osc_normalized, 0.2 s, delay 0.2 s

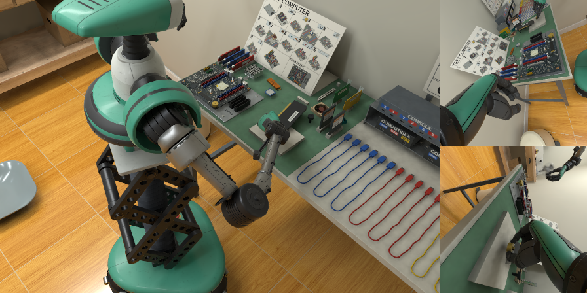R 459 -56 893, 61 21 -76, -26 96 6, 9, tips 15 30 124, 16 65 125, 7 44 67, -10 41 60, -22 40 54. L 294 572 1025, 1 0 -100, -73 68 0, 13, tips 15 -33 125, 24 -61 126, 7 -61 126, -10 -41 66, -21 -39 59. Base. Camera -123 -951 1964, 25 62 -74, 92 -38 -1

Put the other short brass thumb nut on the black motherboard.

[-0.010, 0.010, 0.008, -0.022, 0.178, -0.176, 1.00, 0.000, 0.000, 0.000, 0.000, 0.000, 0.000, 0.000, 0.000, 0.000, 0.000, 0.000, 0.000, 0.000, 0.000, 0.000, 0.000, 0.000, 0.000, 0.000, 0.000, 0.000, 0.71, 0.000, 0.000, 0.000, 0.000, 0.000, 0.000, 0.000, 0.000, 0.000, 0.000, 0.000, 0.000, 0.000, 0.000, 0.000, 0.000, 0.000, 0.000]
